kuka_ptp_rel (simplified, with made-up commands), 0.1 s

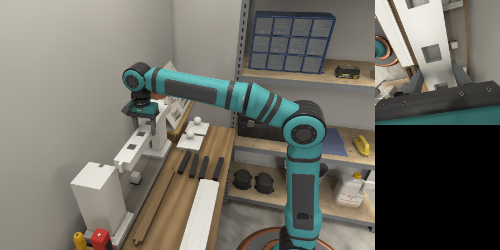R joints -42 6 79 0 95 86, 545 435 1090, 0 0 -100, 70 72 0, 58. Base. Camera -238 686 1637, 73 -41 -54, -50 -87 -1

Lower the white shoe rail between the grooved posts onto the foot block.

PTP_REL {A1 0.32, A2 2.35, A3 -3.13, A4 0.00, A5 0.77, A6 -0.32}
GRIP(47.5)
